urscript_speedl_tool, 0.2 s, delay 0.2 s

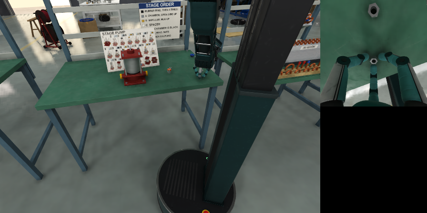R 269 532 1026, -1 100 0, 66 0 -75, 28, tips 0 -22 152, 20 11 152, -19 11 152. Base. Camera 1328, -2 62 79, 100 3 0

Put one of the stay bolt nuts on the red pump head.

speedl(in_tool([0.000, 0.000, 0.000, 0.00, 0.00, 0.00]), a=5)
rq_move(215)
set_thumb([0.000, 0.021, -0.001])
set_index([-0.018, -0.009, -0.001])
set_middle([0.016, -0.011, -0.001])
set_base([0.000, 0.000, 0.00])
